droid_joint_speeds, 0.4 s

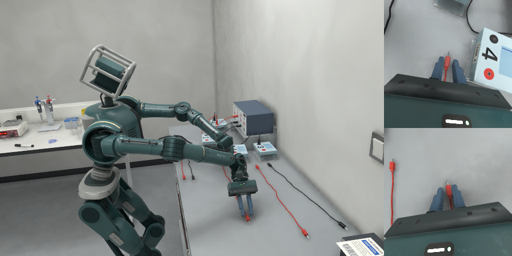R joints 94 24 -125 60 71 -86 -56, 604 -365 27, 9 -70 -71, -99 -13 0, 22. L joints 90 -4 -120 48 87 -105 -33, 541 134 26, -8 69 -72, 99 12 1, 22. Torso joints 368. Base. Camera 443 -1393 765, -3 94 -34, 100 1 -6

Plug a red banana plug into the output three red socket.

[-0.07, -0.02, 0.00, -0.07, -0.02, 0.04, 0.00, 0.80, -0.07, -0.02, -0.01, -0.08, -0.03, 0.04, -0.02, 0.80, -0.001, 0.000, 0.000, 0.000]
